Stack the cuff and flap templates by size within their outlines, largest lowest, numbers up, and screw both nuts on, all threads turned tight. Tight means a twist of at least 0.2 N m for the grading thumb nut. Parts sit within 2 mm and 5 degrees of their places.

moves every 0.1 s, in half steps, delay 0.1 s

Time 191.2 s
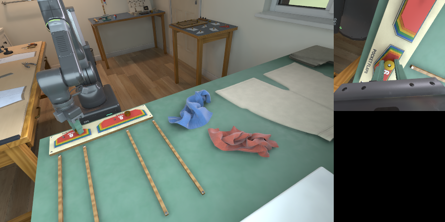C538 R398622381500600500578500438024e388494442

R500500500500604500500
R500500500500604500500
R500500500500606500500
R500500500500606500500
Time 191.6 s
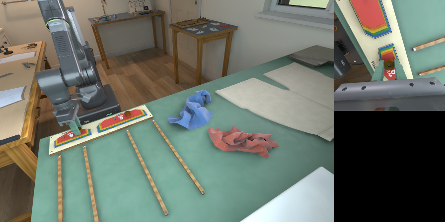C538 R398622381500600500511500401024e388494442

R500500500500606500500
R500500500500606500500
R500500500500598500512
R500500500500562500500
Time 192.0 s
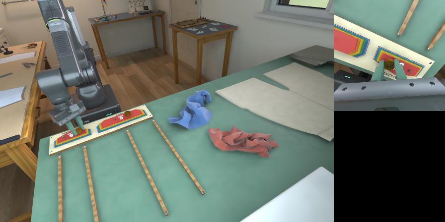C538 R398622381500600500437500422024e388494442

hold
hold
hold
hold
hold
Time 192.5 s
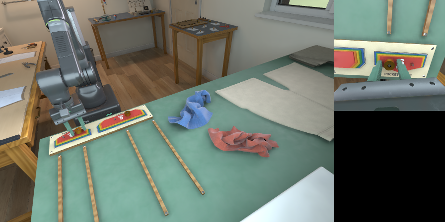C538 R398622381500600500419500442036e388494442

hold
R500500502
hold
R500498502
R500498502
hold
R500500502500494500500
R500500502500458500500
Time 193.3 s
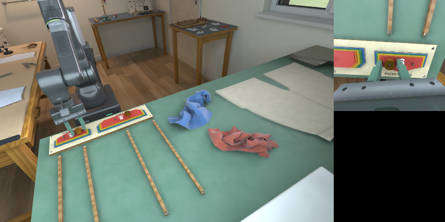C538 R398622381500600500419500442036e388494442

R500500500498418500500
R500498500498398500500
R500498502500394500500
R500500502500394500500
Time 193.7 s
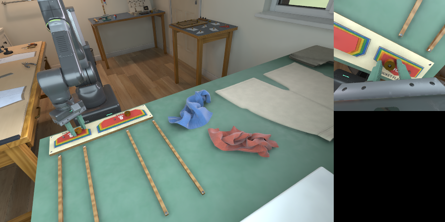C538 R398622381500600499457499410036e388494443

R500500500500396500500
R498498500500396500500
R498498500500394500500
R500500502500394500500
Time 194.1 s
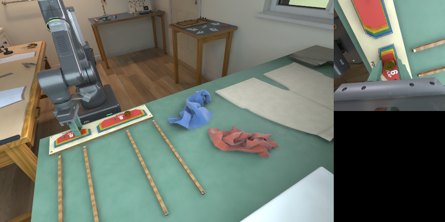C538 R398622381500600500534499406036e388494443

R500500502500396500500
R500498502500396500500
R500498500500394502500
R500498500500394502500
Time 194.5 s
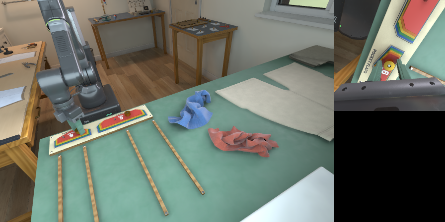C538 R398622382501600500590499457036e388494443

R500500500500396500500
R500500500500396500500
R498500502500394500500
R500498502500394500500
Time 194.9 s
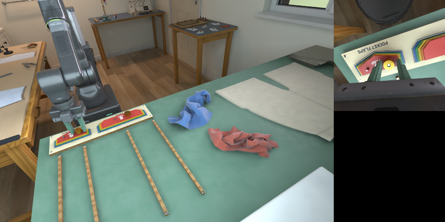C538 R398622381500600500594500534036e388494442

R500498500500396500500
R500498500500396500500
R498500502500402500500
R500500502500438500500
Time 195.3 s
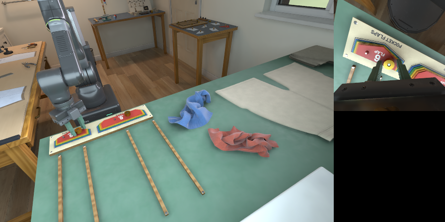C538 R398621381500600500543500590036e388494443

R500500500500478500500
hold
R500498500500500500481
R500498502
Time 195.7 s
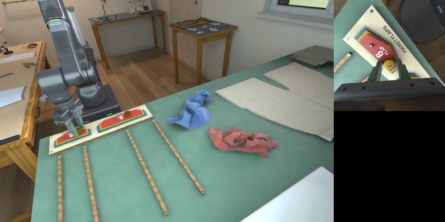C538 R398621381500600500516500599036e388494442

hold
hold
hold
hold
R500500502500544500490
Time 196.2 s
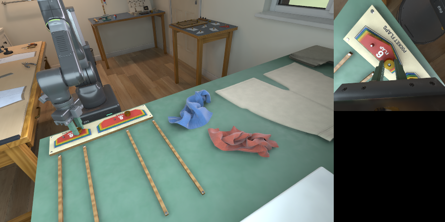C538 R398621381500600500516500599025e388494443

R500500502500588500500
R500500502500604500500
R500500502500606500500
R501500504500606500500
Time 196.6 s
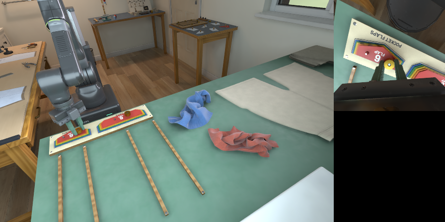C538 R398621381500600500562500579024e388494442

R501500504500606500500
R501500504500606500500
R501500504500606500500
R501500504500606500500
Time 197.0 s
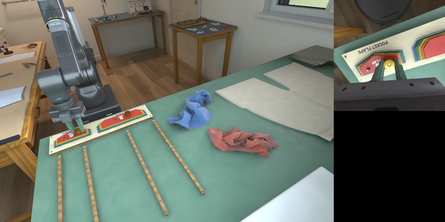C538 R398621381500600500599500512024e388494442

R503500504500606500500
R503500504500606500500
R503500504500606500500
R503500504500606500500
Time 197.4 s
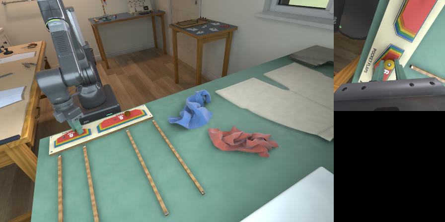C538 R397621381500600500579500439024e388494442

R503500504500606500500
R505500503500606500500
R505500503500598500500
R504500501500562500500
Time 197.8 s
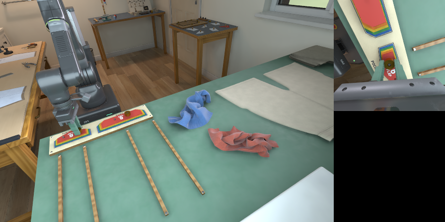C538 R397621381500600500514500401024e388494442

R504500501500526498500
hold
hold
R502500502500524500500
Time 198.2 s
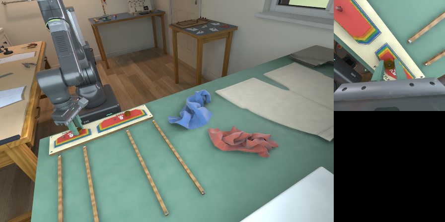C538 R397621381500600500487500401025e388494443

R502500502500542500500
R502500502500534500500
hold
hold
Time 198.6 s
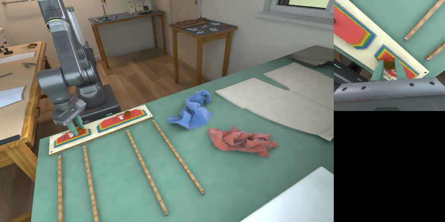C538 R398621381500600500469500405026e388494443

hold
R498500502500502500518
hold
hold
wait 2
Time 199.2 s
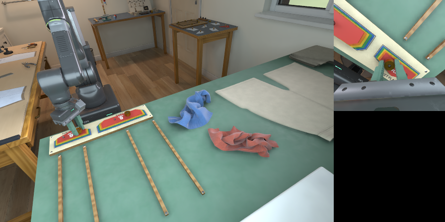C538 R398621381500600500467500405029e388494442

hold
hold
hold
R500482502
R500464502
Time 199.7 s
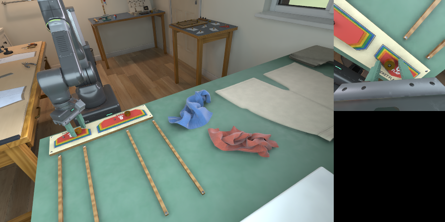C538 R398621381500600500467500406044e388494442

R499446506
R498436511
R495428519
R492428526
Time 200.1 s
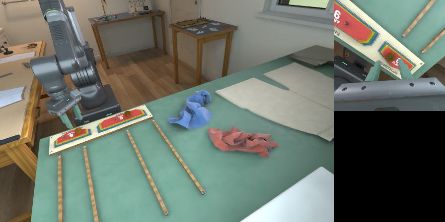C538 R397609383500600500467499406044e384492451

R491440530
R491452530
R494462525
R495472521
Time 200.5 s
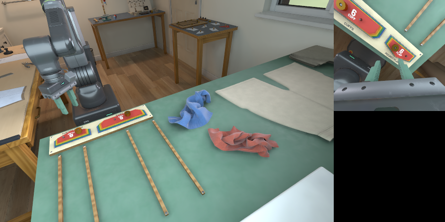C538 R396597389500600499467499406044e378490465

R498486512
R499496504
hold
hold
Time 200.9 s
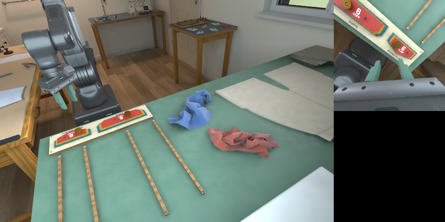C538 R395594391500600500467499406044e376490470

hold
hold
hold
hold
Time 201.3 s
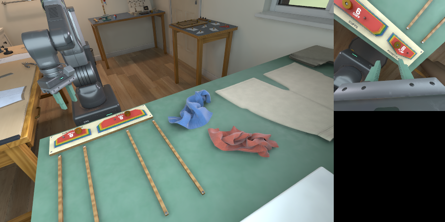C538 R395594391500600500467500406044e376490470

hold
hold
hold
hold
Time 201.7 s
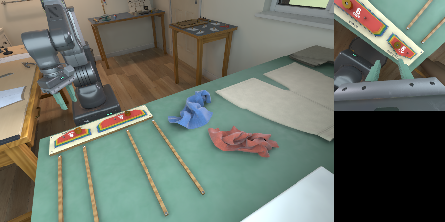C538 R395594391500600500467500406044e376490470

done
